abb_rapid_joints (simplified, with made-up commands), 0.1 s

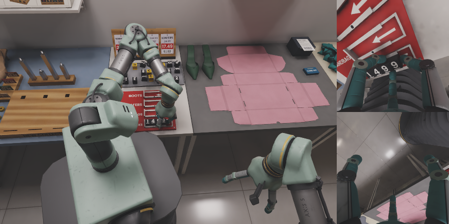R joints 106 41 -76 114 -120 136 116, 412 -185 255, 0 0 -100, 0 100 0, 142, tips 0 -82 147, 71 41 147, -71 41 147. L joints 103 57 -117 141 -119 93 36, 294 256 36, -13 4 -99, 94 -31 -13, 37, tips 0 27 147, 23 -13 147, -22 -13 147. Torso joints 312. Base. Camera 76 -241 915, 25 50 -83, 92 -39 4
T_ROB_R: MoveAbsJ [105.5,41.2,-76.0,113.6,-119.9,136.0,115.9], v10, fine, tool0;
T_ROB_R: g_MoveTo 142.1;
T_ROB_R: Set_thumb [0.0,-81.8,146.7];
T_ROB_R: Set_index [70.7,40.8,146.7];
T_ROB_R: Set_middle [-70.7,40.8,146.7];
T_ROB_L: MoveAbsJ [102.7,56.6,-117.2,140.8,-119.2,92.6,36.0], v10, fine, tool0;
T_ROB_L: g_MoveTo 36.8;
T_ROB_L: Set_thumb [0.0,27.2,147.4];
T_ROB_L: Set_index [22.6,-12.8,146.6];
T_ROB_L: Set_middle [-22.4,-13.3,146.6];
Set_torso [311.8];
Set_base [0.0,0.0,0.0];

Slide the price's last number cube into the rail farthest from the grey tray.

T_ROB_L: MoveAbsJ [104.1,56.5,-116.4,140.4,-117.4,93.5,35.0], v60, fine, tool0;
T_ROB_L: g_MoveTo 36.1;
T_ROB_L: Set_thumb [0.0,25.8,147.2];
T_ROB_L: Set_index [22.7,-13.0,146.6];
T_ROB_L: Set_middle [-22.2,-13.1,146.6];
Set_base [-0.1,0.2,0.0];
